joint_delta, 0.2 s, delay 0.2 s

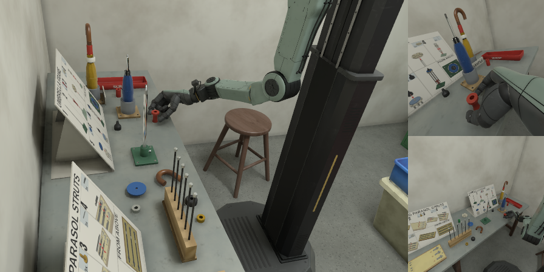R joints 66 -4 75 68 -48 -26, 440 -299 30, 69 40 -60, 50 -87 0, 27, tips 20 24 148, 20 88 150, 8 53 90, -13 49 80. Torso joints 735. Base. Camera 660 895 757, -29 -78 -55, -96 27 12

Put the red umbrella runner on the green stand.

R497505490503502499491t500506500i500493500m500500500r500500500
